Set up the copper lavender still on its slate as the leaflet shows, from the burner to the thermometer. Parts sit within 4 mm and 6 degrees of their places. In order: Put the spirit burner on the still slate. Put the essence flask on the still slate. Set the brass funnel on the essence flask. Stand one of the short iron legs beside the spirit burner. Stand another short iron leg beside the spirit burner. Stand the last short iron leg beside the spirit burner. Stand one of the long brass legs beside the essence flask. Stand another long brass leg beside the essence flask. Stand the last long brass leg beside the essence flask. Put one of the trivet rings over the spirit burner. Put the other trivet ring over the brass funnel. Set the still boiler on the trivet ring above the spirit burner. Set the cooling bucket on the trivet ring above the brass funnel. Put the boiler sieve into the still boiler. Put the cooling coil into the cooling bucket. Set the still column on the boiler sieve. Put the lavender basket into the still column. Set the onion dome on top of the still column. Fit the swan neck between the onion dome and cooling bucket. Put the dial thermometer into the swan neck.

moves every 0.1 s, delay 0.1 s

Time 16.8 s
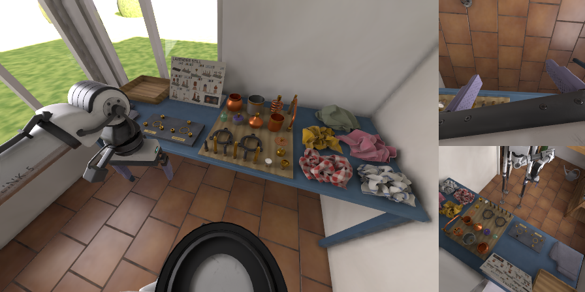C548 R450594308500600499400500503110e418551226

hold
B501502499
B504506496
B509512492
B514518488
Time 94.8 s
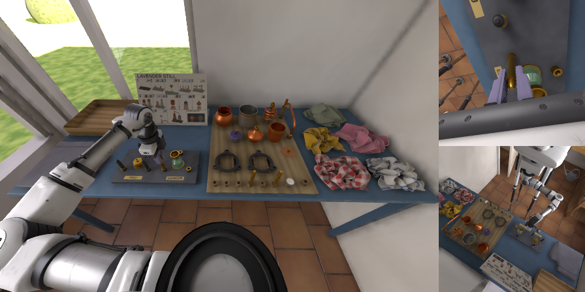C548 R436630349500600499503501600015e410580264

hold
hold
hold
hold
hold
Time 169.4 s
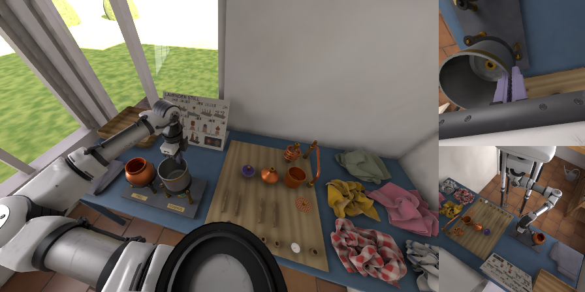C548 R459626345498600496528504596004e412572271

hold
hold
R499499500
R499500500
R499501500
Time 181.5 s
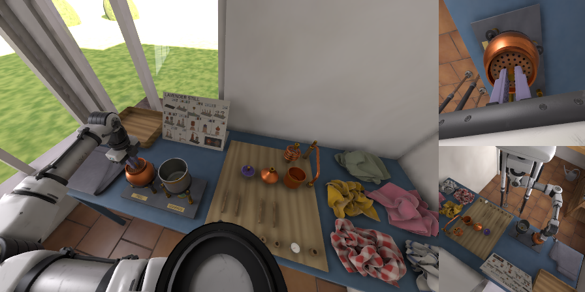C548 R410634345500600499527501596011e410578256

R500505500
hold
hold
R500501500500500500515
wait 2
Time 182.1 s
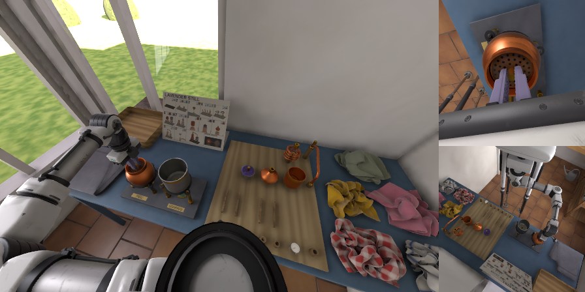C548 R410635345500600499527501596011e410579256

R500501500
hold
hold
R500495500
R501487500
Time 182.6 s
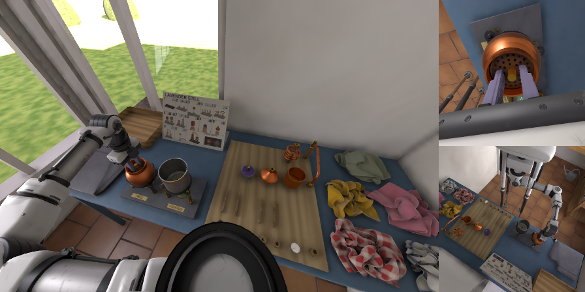C548 R410636345500600499527501596026e410579256

R507477503
R518470507e501484508
R531470513500500500516e502482515
R542476517e503485521
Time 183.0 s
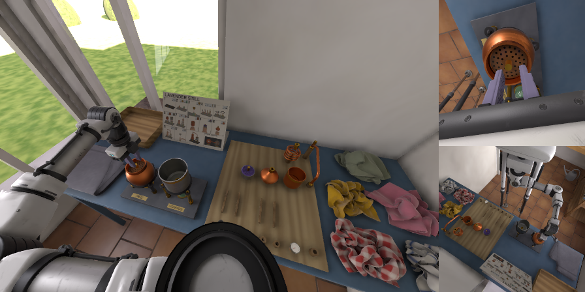C548 R413627347500600499527501596026e410575257

R550484519e504489526
R553490520e505493529
R554494519e507494533
R555496519500500500500e508496533
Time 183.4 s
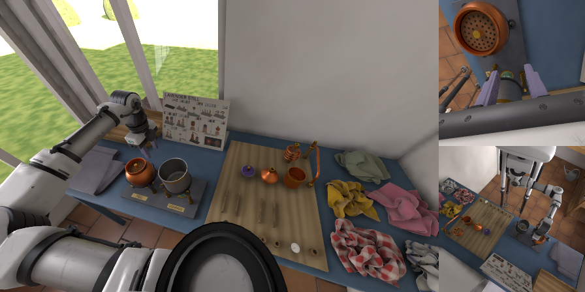C548 R432620354500600499527501596042e411570267

R555498518e510497535
R555500518e512497536
R555502517e513497535
R556503516e516497537
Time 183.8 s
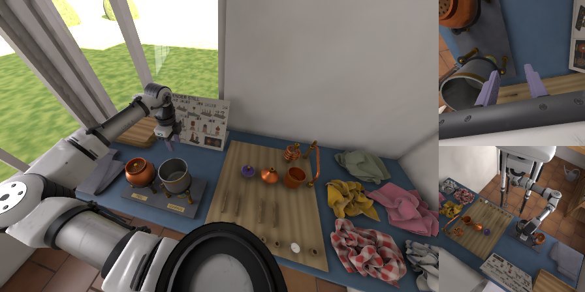C548 R455619361499600499527501596042e415568281

R556503515
R556502515
R556502514e523500538
R556502513e526496537
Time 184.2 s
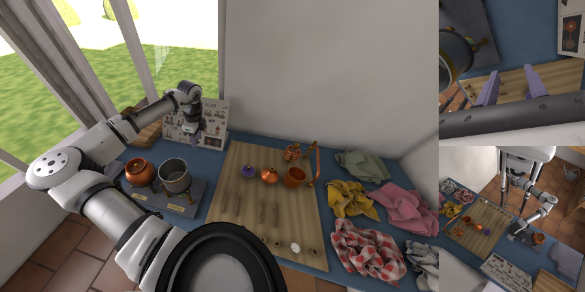C548 R478620368499600499527501596042e423567297

R556502512e529497537
R557503512e531500536
R557503511e534499535
R557503510e537500534
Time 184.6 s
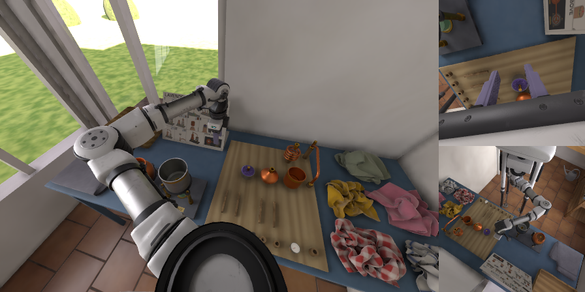C548 R501621373499600499527501596042e435567313

R557502509e539500532
R557502509e541501530
R557502508e542501527
R557502507e544501525
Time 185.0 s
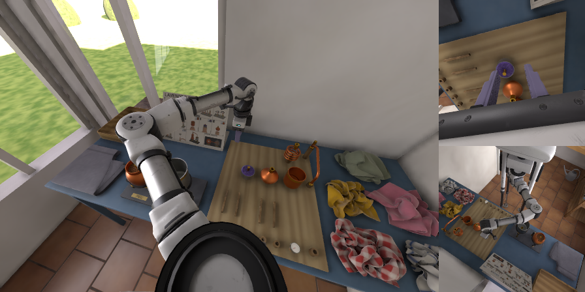C548 R524622377499600499527502596042e451566326

R557503507e545501522
R557503506e548501520
R558503505e549503517
R558503504e550503514
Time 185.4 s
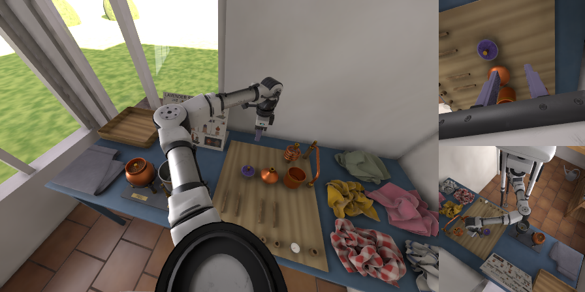C548 R548623380499600499527501596042e470567336

R558504504e552503511
R557505503e553503508
R557506502e555504505
R557508502e555506501
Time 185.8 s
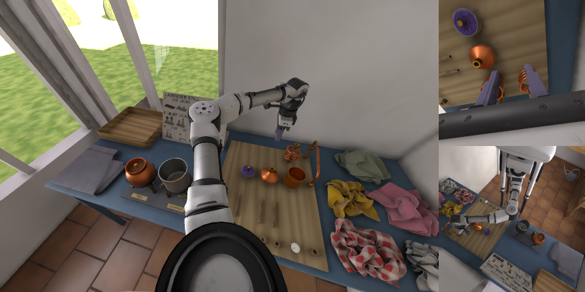C548 R571624381499600499527501596042e492568340

R554511501e553509498
R548514501e548509495
R535516500e536509495
R519516500e520508497
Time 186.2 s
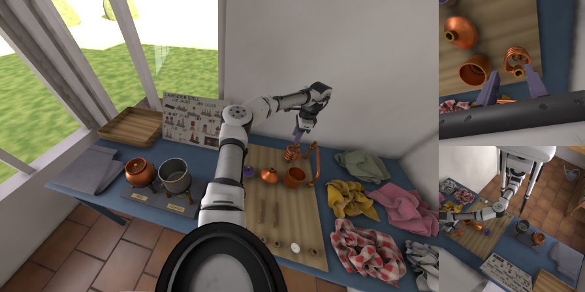C548 R593629382499600499527501596042e514571340

R507513501
hold
hold
hold
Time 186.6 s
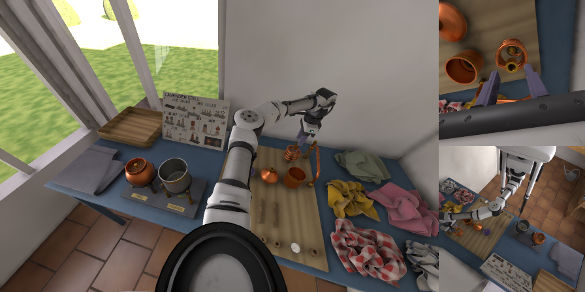C548 R599634382499600499527501596042e520574339

R500506500
R500513500500501500500
R499519500
R500520500
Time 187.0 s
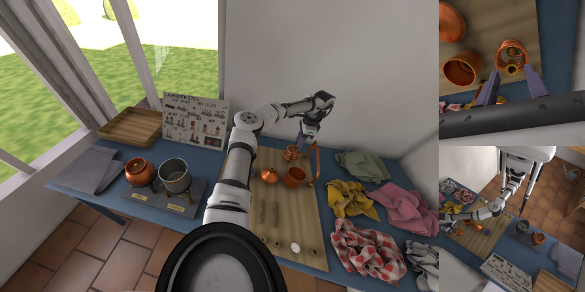C548 R599637382499600499528501596042e520575339

R500519500
R500515500
hold
R500502500
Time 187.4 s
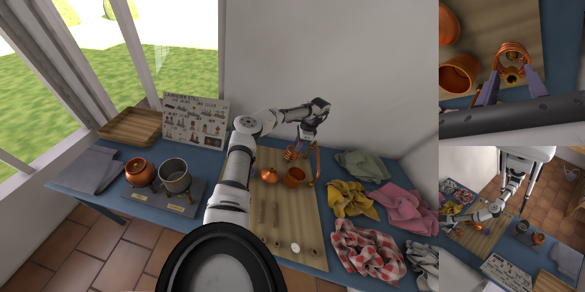C548 R599644382499600499528501596042e520579339

R500500500
R500500500500500500460
R500500500500500500460
R500500500500500500460
hold
R500500500500500500469
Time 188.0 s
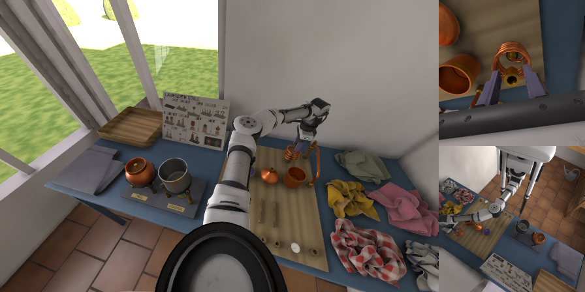C548 R599644382499600500528501596031e520580339

hold
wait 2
R500491500
R498481499
R491470497e487482502
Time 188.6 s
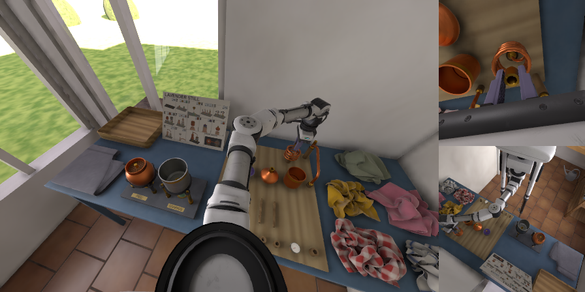C548 R599643382499600499528501596022e520579339

R482465494e476478503
R467465489e462478504
R457470485e449482503
R450475483e442485500
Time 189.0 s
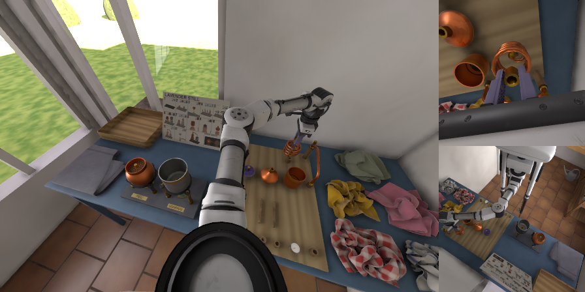C548 R592631379499600500528500596022e511572341

R450477483e445488497
R449478482e445487493
R449479482e447487490
R448479482e446488486
